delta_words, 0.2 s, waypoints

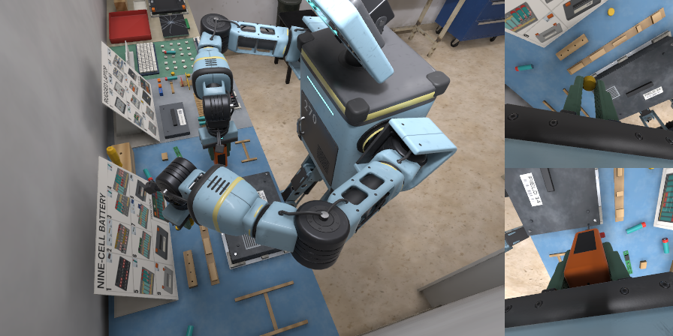R -74 745 599, -1 100 2, -94 0 -35, 42. L -136 723 344, -1 100 1, 49 0 87, 18. Base. Camera 988, 4 81 59, 100 -5 0

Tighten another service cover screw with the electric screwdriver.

R right 59 up 7 away 19 cw 1 close 12 L down 1 tipaway 0 close 18 B500500500
